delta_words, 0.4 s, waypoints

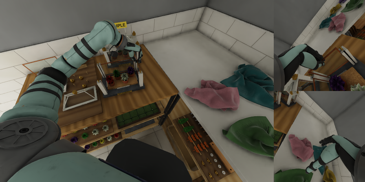R 400 206 145, 0 100 0, 14 0 99, 81, tips 13 -10 103, 18 89 104, 3 90 105. L -18 342 427, 11 99 3, -95 11 -29, 0, tips 12 -34 104, 20 -43 106, 6 -44 105. Base. Head 20 47. Camera 493, -5 83 55, 100 6 0

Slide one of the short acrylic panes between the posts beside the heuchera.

R right 0 tipaway 0t500500500i500500500 L down 30 tipaway 0t500501500i500499500m500499500 B500500500 E499500
